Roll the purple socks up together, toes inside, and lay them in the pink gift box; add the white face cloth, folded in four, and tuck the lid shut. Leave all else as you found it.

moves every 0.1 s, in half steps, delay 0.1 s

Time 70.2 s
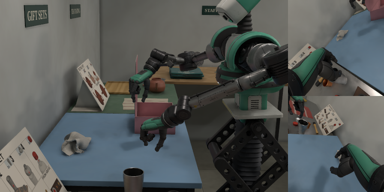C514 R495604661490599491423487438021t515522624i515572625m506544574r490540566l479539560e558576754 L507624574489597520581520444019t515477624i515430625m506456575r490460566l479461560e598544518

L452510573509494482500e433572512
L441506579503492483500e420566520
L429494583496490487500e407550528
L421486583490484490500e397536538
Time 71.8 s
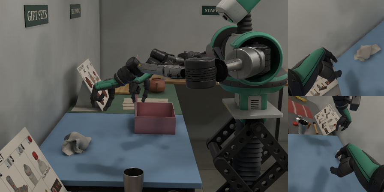C514 R495604661490599491423487438021t515522624i515572625m506544574r490540566l479539560e558576754 L457601619476597504596524485019t515477624i515430625m506456575r490460566l479461560e543554544

hold
R500506500 L500504500e500514500
R500516500e500524498 L500516500e502544500
R500532500e499546496 L500534500e500574500
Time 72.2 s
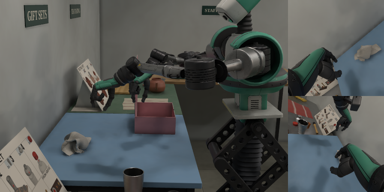C514 R495605661490599492423487438021t515522624i515572625m506544574r490540566l479539560e558576754 L457601619476597504596524485019t515477624i515430625m506456575r490460566l479461560e543555544

R500544498500500498500e497564494 L500548500e500590498
R500554500e497572494 L498556500e498596500
R500560500e499574496 L498560500e498596500
R500552500e497568496 L500554500e498586500
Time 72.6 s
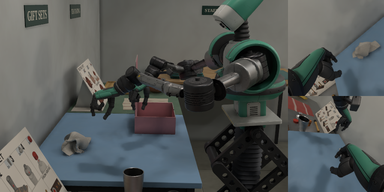C514 R495614661491599491423488438021t515522624i515572625m506544574r490540566l479539560e558587753 L457611619477597504596523485019t515477624i515430625m506456575r490460566l479461560e543571544

R500546500e493562497 L500546502500500500500e496574501
R500542500e494558499 L500542500e494570501
R500544500e494558499 L500544502e494570501
R500544500e494558499 L500544500e496570501
